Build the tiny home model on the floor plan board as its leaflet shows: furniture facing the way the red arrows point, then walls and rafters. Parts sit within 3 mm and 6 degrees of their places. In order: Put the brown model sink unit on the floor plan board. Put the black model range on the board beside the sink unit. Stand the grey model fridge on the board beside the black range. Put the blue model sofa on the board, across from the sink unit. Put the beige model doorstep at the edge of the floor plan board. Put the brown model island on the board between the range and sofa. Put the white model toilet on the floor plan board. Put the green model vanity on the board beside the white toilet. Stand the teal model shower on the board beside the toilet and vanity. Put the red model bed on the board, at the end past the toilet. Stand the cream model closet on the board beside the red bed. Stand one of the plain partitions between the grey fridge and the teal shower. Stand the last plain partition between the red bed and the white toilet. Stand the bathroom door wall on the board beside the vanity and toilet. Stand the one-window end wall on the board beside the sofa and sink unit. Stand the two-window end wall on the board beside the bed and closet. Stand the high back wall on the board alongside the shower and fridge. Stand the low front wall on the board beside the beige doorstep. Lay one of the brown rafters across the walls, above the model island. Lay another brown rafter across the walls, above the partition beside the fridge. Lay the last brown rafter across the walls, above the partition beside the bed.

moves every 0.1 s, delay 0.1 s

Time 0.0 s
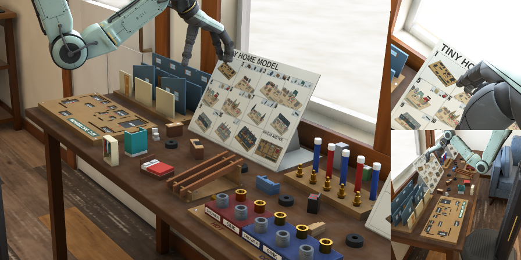C521 R503618713500600500585500553115t519487648i527625649m505626650r484626645e408602672

hold
Rm500498500
Ri497500500m500477498r500488501
Ri495500500m501448482r500451492
Ri493500499m502435455r502430465
Rm502453450r503440438
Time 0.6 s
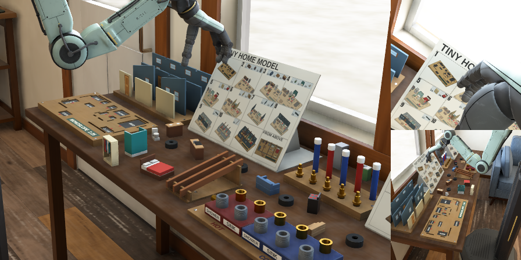C521 R503618713500600500585500553106t519487648i525625649m505599646r484608646e408602672

Rm502479464r504472444
Rm501495485r501494469
Rm500498492
Ri500501500m500500494
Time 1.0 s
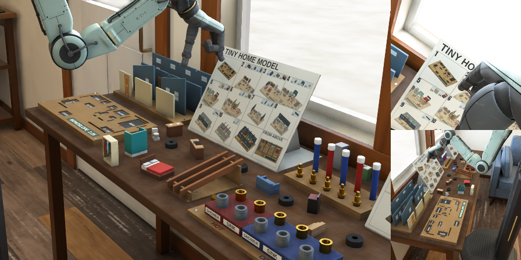C521 R503618713500600500585500553081t520487647i520621650m508552595r487549581e408602672

R500501499500502500500t500503501i500497500
R500503497500504500500t500507501i500494500
R499507495500508500500t500510501i500491500
R499510492500513500500t500511500i500490500
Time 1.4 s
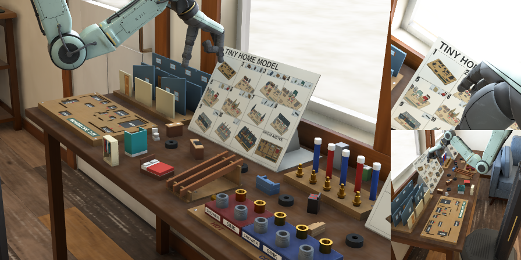C521 R503619712500600500587500549073t520492649i520616650m508552590r486548580e407602671

R498512490500516499500t500510500i500495500
R498514489500517499500t500504500i500496500
R498514488500518500500t500504500
R498514488500518500500t500504500i500496500m500500499r500500499
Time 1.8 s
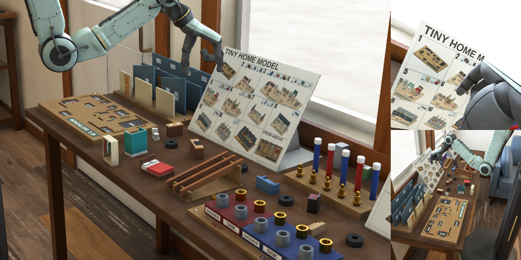C521 R503625708500600500597500526059t520502649i520608650m508552590r486548580e401604670

R499515488499518499500t500501500i499500500m501500500
R499515489499518499500t500501500m500500501
R498514488500518500500m500500501
R498514488500518500500
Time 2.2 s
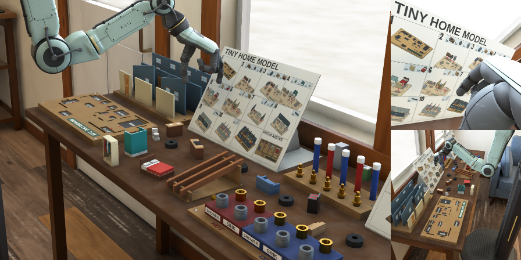C521 R502631702501600500600499498056t520504649i519607650m508552590r486548579e396604669

R498515488499518500500
R498515489499518500500
R499515489500519500500
R499514489500518500500
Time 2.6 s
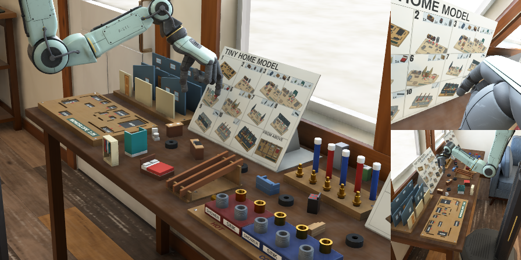C521 R501638697500600500595500470056t520505649i519607650m508552590r486548579e395605669

R499514488499518499500
R498514488499518499500
R498514488499518500500
R498515488499518501500
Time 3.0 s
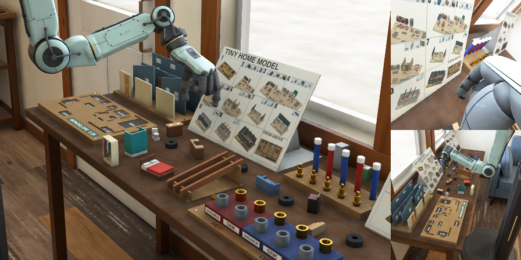C521 R500644692501600500583499444056t520505649i519607650m508552590r486548579e395604670

R499515489500518500500
R499514489500518500500
R499514488499518500500
R499514488499518500500
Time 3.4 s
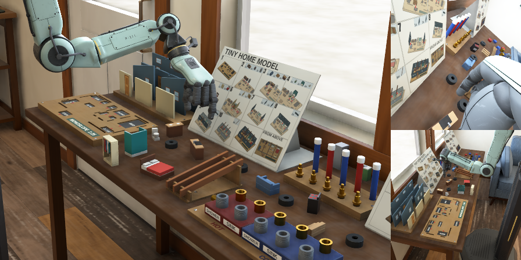C521 R500651687501600499564499423056t520505649i519607650m508552590r486548579e398604671

R498514488500518500500
R498515489500518500500
R498516489499517500500
R499516490499515500500
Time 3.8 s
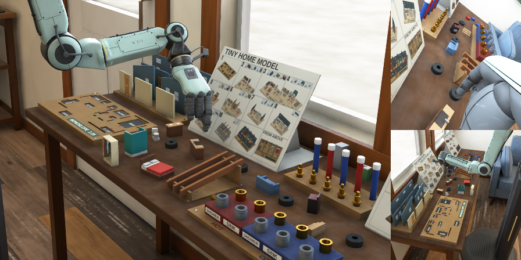C521 R499657682501600499543499410056t520505649i519607650m508552590r486548579e403603673

R499515492500512501500
R500514495500508501500
R500510498500504500500
hold
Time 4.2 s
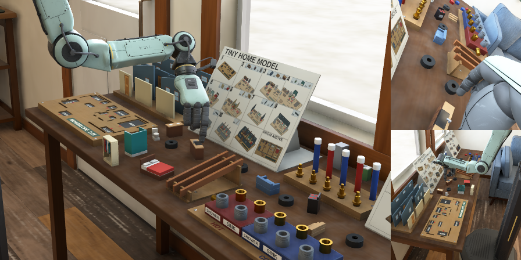C521 R499665678500600498524498403056t520505649i519607650m508552590r486548579e408602674

hold
R500501500
R500505500
R500510500
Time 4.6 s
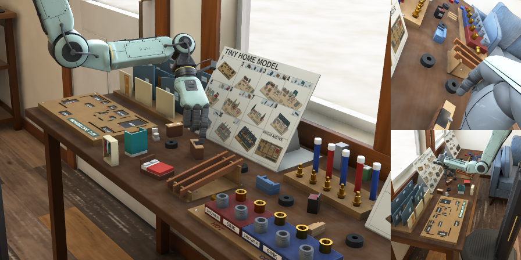C521 R499665678500600498524498403056t520505649i519607650m508552590r486548579e408602674

R500514500
R500516500
R500515499
R500511499
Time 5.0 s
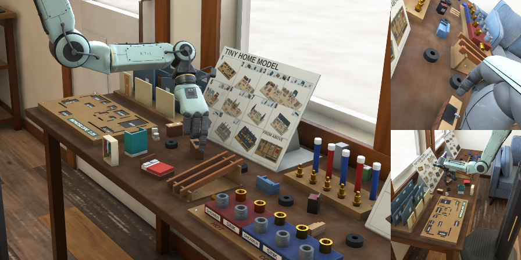C521 R499672678500600498524498403056t520505649i519607650m508552590r486548579e408602675

R500506500
hold
hold
Rt499502500i500499500
Rt499505500i500496500
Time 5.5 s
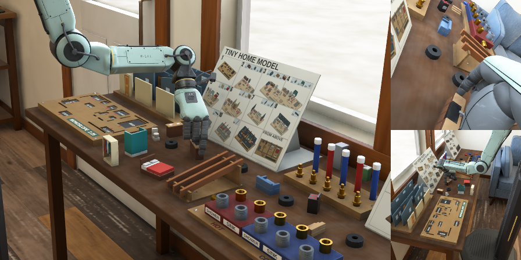C521 R499674678500600498524498403056t520505649i519607650m508552590r486548579e409602675

Rt500505500
Rt500504500i500496500
Rt500504500i500495500
Rt500504500
Rt500504500i500495500
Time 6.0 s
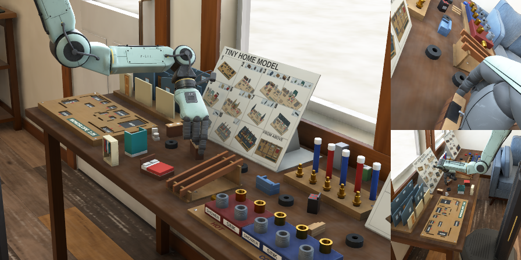C521 R499674678500600498524498403048t519511649i519602650m508552590r486548579e409602675

Rt500504500i500495500
Rt500501500i500499500
Rt501505500i501496500m500500498r500500499
Rt500509500i501492500m500499496r500500496
Rt500510499i501490499
R500498500t500511499i501489499m500500496r500500496
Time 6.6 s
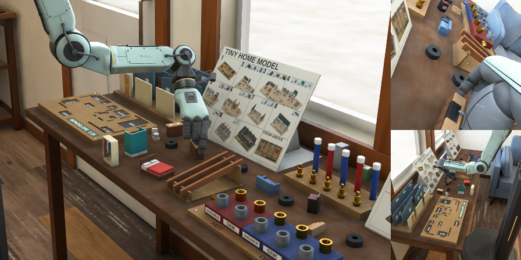C521 R499674678500600498524498403043t519514649i519598650m508552587r486548577e409602675

R500493500i501489499m500500496r500500497
R500487500m500500496r500500497
R500485500m500500496r500501497
R500485500
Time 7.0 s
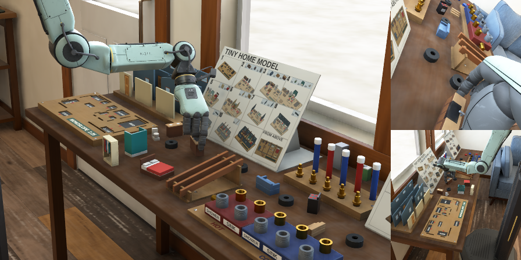C521 R499670678501600498524498403042t519514649i519598650m508552583r486548573e408602675

R499491500t501511499m500500496r500501497
hold
R500500500m500500497r500501497
hold
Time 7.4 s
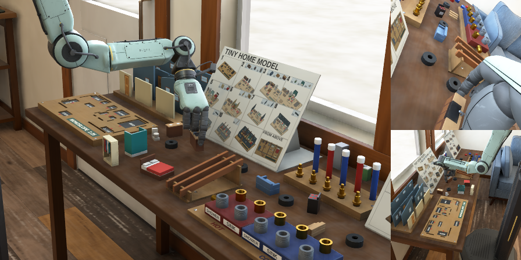C521 R498667678500600498524498403042t519514649i519598650m508552578r486550570e408602674

R500499500m500501498r500501498
R498496503500498500500
R495493507500495500500
R490493512500490500500
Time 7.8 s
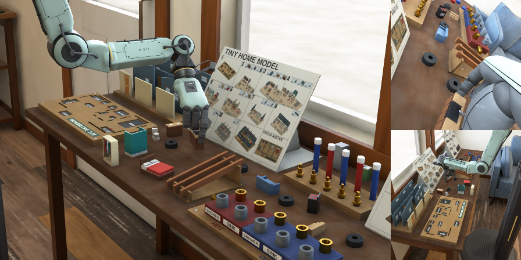C521 R498666679500600498527498404043t519514649i519598650m508553576r486551567e407602674

R486493516500486500500
R484495520500483500500
R484496522500482500500
R483497522500481500500
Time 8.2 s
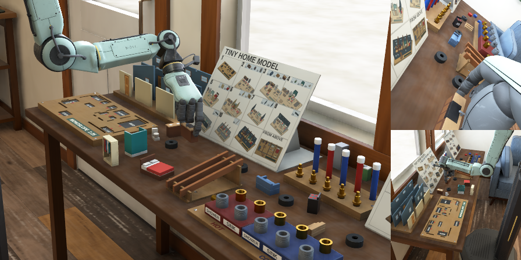C521 R492663687501600498548498412043t519514649i519598650m508553576r486551567e399604672

R483497521500481500500
R483497521501482500500
R483497522501482500500
R483498522501481500500
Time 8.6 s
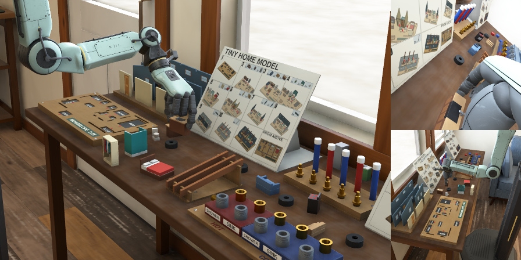C521 R484662697502600498571498429043t519514648i519598650m508553576r486551567e389605668

R483498522501481500500
R483497521501482501500
R483497521500482501500
R483497522501481500500
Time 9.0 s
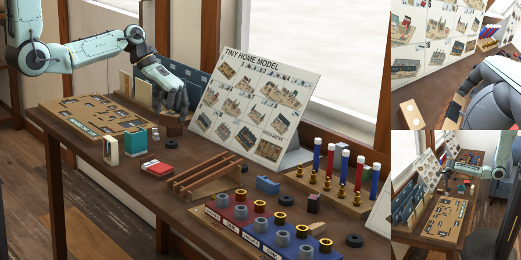C521 R477661706501600499588498452043t519514648i519598650m508553576r486551567e382605663

R483498522501481500500
R483498522501482500500
R483498522501482501500
R484498522501481501500
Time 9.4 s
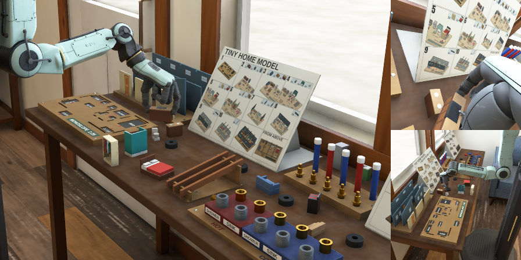C521 R469660716502600499598498479043t519514648i519598650m508553576r486551567e377605658

R484498521501481500500
R483498521501482500500
R483498522501482501500
R483499522500481501500
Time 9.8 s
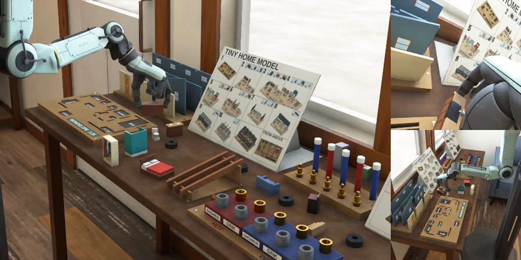C521 R462659726502600500600498508043t519514648i519598650m508553576r486551567e375604654

R483499522501481500500
R483500522501482500500
R484500522501482501500
R484500522501481501500
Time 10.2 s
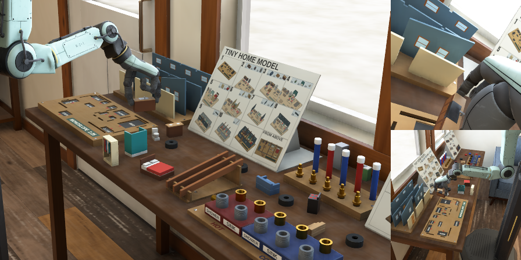C521 R454659736502600500593498536043t519514648i519598650m508553576r486551567e375604652

R483499522501481501500
R483500522500481501500
R484500522500482500500
R484500522501482500500
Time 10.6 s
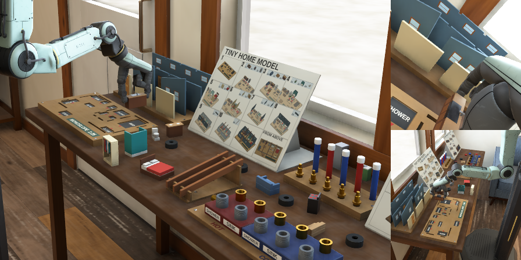C521 R447659745501600500581499559043t519514648i519598650m508553576r486551567e376604653

R483501522501481501500
R484502522501481501500
R484502522501482501500
R483501522500482501500
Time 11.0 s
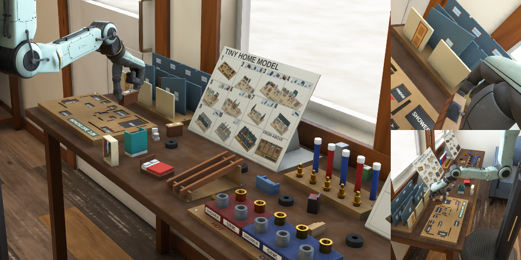C521 R439659756501600501558498582043t519514648i519598650m508553576r486551567e378605655

R483502522500481501500
R484502522501481501500
R484502522500481501500
R483502522500482501500
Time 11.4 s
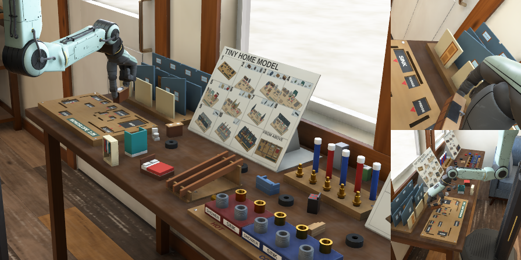C521 R432660766501600501532499595043t519514648i519598650m508553576r486551567e381605660

R483502522500482501500
R484502522500481501500
R484503522501481501500
R483503522501482501500
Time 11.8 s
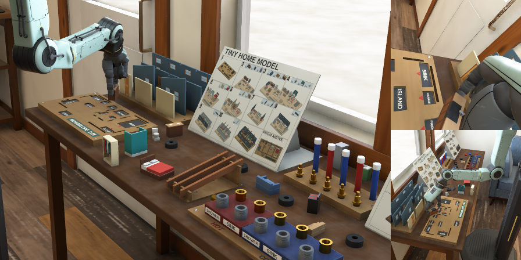C521 R424661776500600501503499600043t519514648i519598650m508553576r486551567e386605668

R483502522500482501500
R484502522500481501500
R484502522500481501500
R484502522500482501500
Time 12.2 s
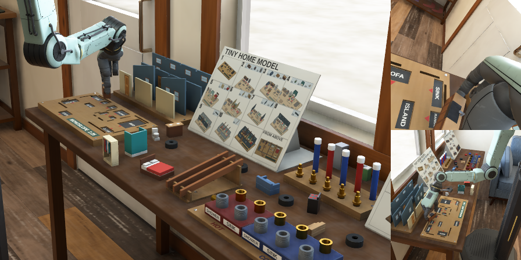C521 R416662786500600501475499597043t519514648i519598650m508553576r486551567e391604678

R484503521500483501500
R485504519500484500500
R487505517500485500500
R490508513501489501500
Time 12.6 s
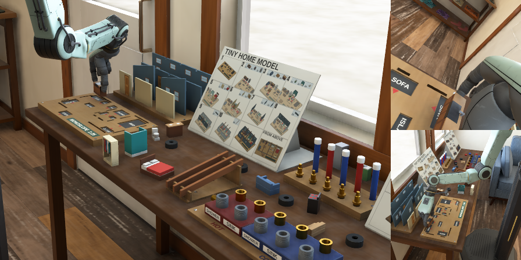C521 R409664795500600500450500587043t519514648i519598650m508553576r486551567e395601690

R494509508501493501500
R497505503
hold
R500500499
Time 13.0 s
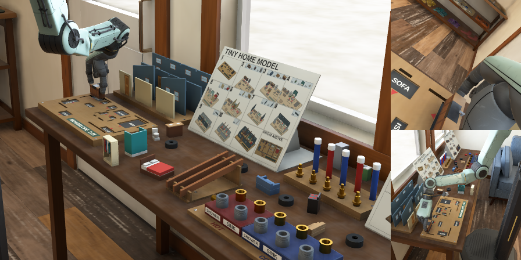C521 R407667798499600501442499582043t519514648i519598650m508553576r486551567e397599697

hold
R501501500499500501500
R501503500495500503500
R502503500491501505500
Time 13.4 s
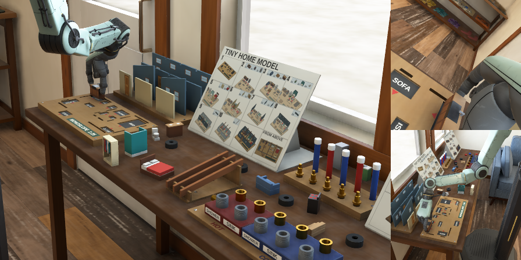C521 R407667798497600499442499582043t519514648i519598650m508553576r486551567e397599697

R502503501493501504500
R501504501
R500503502
R500500504
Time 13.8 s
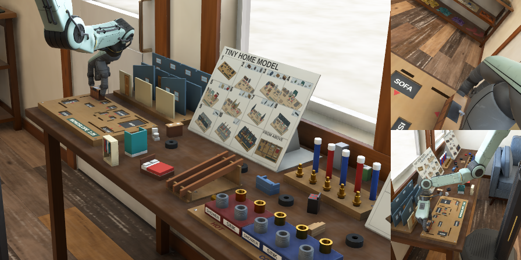C521 R407669798493599491443503582043t520514648i519598650m508553576r486551567e400596702

R500500503501500499500
R500501502503500498500
R499502499506500496500
R497502496508500495500
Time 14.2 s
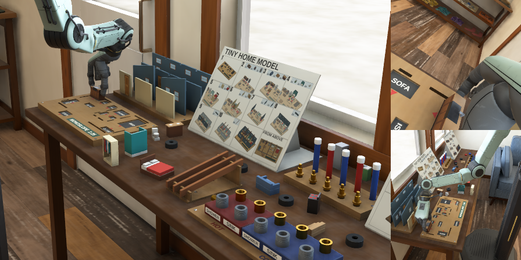C521 R408669799494600493443502582043t520513648i520597650m508553576r486551567e400596702

R497503495506500496500
R499503496
hold
hold
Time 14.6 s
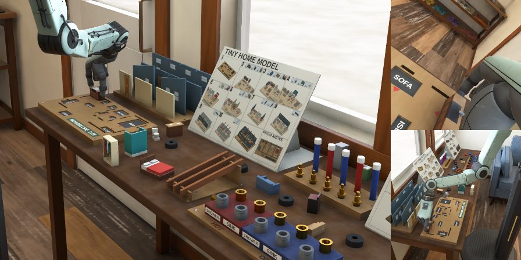C521 R407670798500600501443499582043t520513648i520597650m508553576r486551567e397599696

Rt501509500i500493500m500501500r500501500
Rt500503500i500498500r500501500
Rt500499500i500501500m500499500r500499500
Rm500499500r500499500
Rt500499500
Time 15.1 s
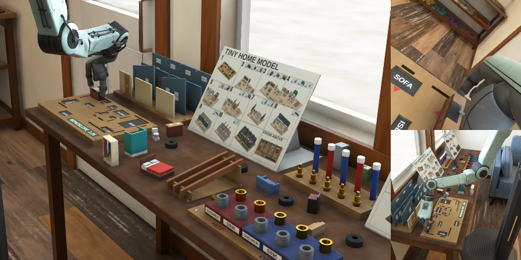C521 R407670797500600501443499582044t520513648i519599650m508554576r486551567e397599696

Rt500499500i500501500
Rt500496500i500503500
Rt500493500i500507500m500500504r500499504
Rt500494500m500500507r500499506
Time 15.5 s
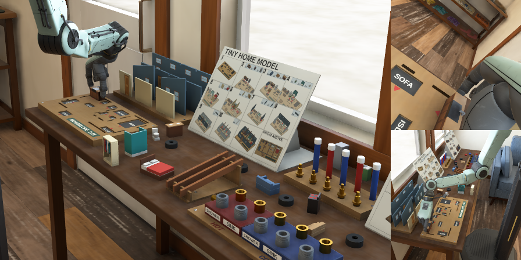C521 R407670797500600501443499582048t519510648i519601650m508553576r486551567e397599696

Rt500497500m500500507r500497508
Ri500501500m500500507r500499507
Rm500500507r500500506
R500499500
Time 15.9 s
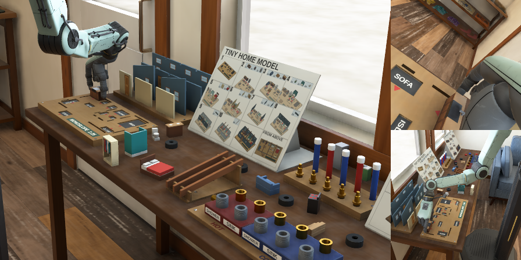C521 R407670797500600501443499582055t519506648i519606650m508552585r486548576e397599696

R500495500r500500502
R500490500
R500485500
R500481500
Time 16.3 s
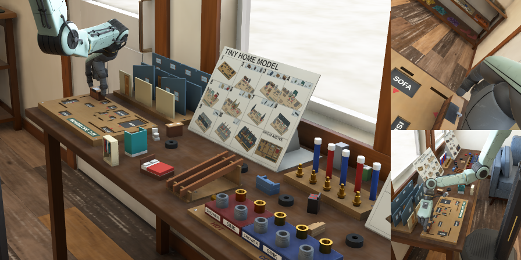C521 R407667797500600501443499582055t519506648i519607650m508552589r486548579e397599696

R500483500
R499488500
R500494500
hold
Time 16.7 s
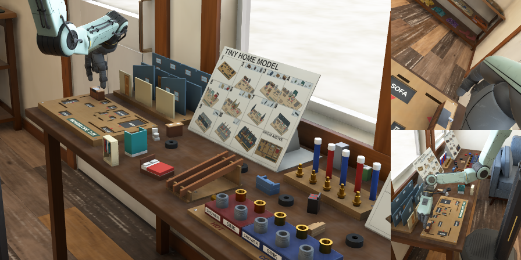C521 R407661797500600501443499582055t519506648i519607650m508552589r486548579e396600695

hold
hold
R504499494500502500500t500505500i500496500
R508498487500506500500t500508500i500492500
R515496478500511501500t500511500i500489500
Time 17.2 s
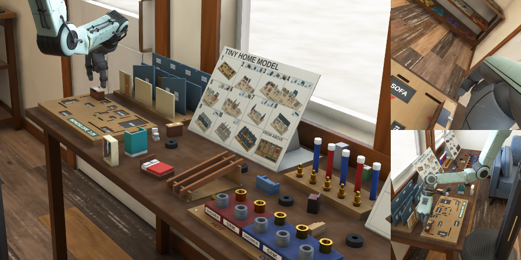C521 R408661796500600501444499583054t519506648i519606650m508552589r486548579e396600694

R521494470500514500500t500511500i500489500
R524494465500516500500t500511500i500489500
R525494463500518500500t500510500i500490500
R526494462500519500500t500507500i500495500
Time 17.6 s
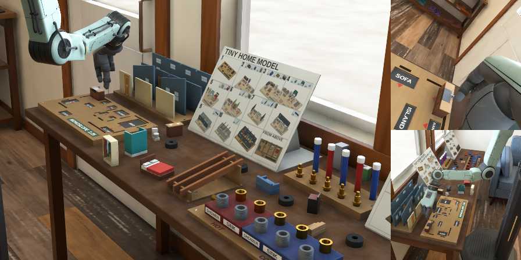C521 R415658786499600502459498591036t519518648i519594650m508552589r486548579e393603681

R526493462500519500500t500502500i500496500
R527493462499518499500t500502500
R527494462499518499500t500501500i500496500
R527494461499519499500t500499500i500499500
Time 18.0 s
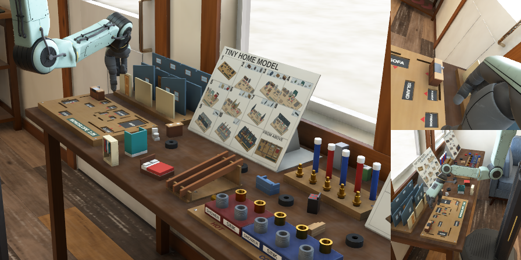C521 R428655767499600502490498599025t519526648i520586650m508552589r486548579e386605667

R527493462500519500500t500501500i500499500
R525494464500517500500i500501500
R522495468499516499500
R517496476499512499500
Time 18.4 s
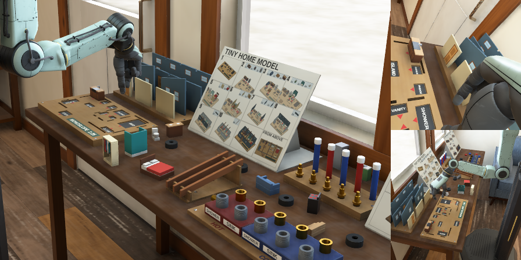C521 R438652752500600503515497599024t519526649i520585650m508552589r486548579e377605658

R511498485499507499500
R506499493499504499500
hold
hold
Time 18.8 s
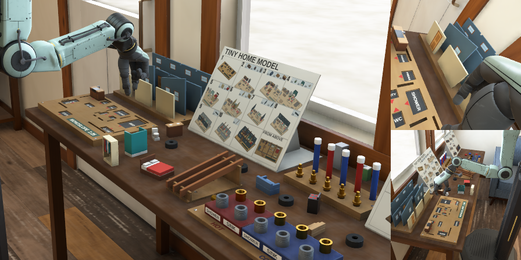C521 R444651743501600503530497595023t519527649i520586650m508552589r486548579e374604656

hold
B500500499
B500500495
B500500490
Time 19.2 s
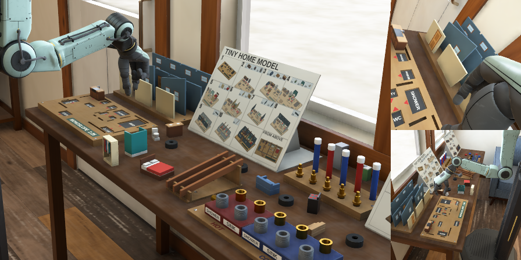C521 R445651743501600502531498595023t519527649i520586650m508552589r486548579e374604656

B500500484
B500500478
R500500499 B500500473
B500500469
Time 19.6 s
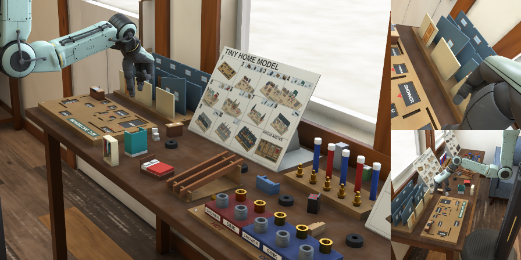C521 R449651738501600502536498593023t519527649i520586650m508552589r486548579e374604656

B500500464
R501500500 B500500460
B500500455
B500500451
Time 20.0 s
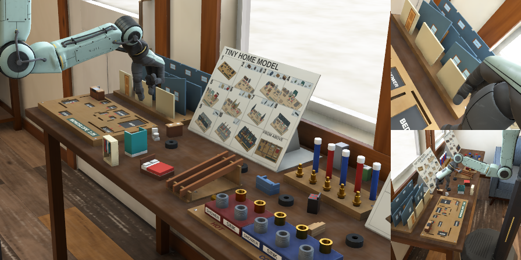C521 R457651729501600502545498589023t519527649i520586650m508552589r486548579e374604655

B500500448
B500500445
B500500441
B500500438
